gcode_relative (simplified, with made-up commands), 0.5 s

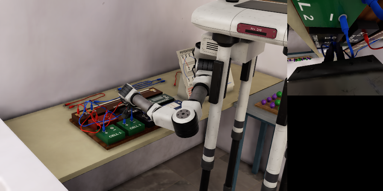R 525 96 883, 12 -69 -71, 98 19 -1, 10. Base. Camera -393 1315 1676, 54 -72 -42, -79 -61 3

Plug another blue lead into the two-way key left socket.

G91 G1 X0.0 Y-0.2 Z-2.3 A0.0 B0.0 C0.0 S0.1
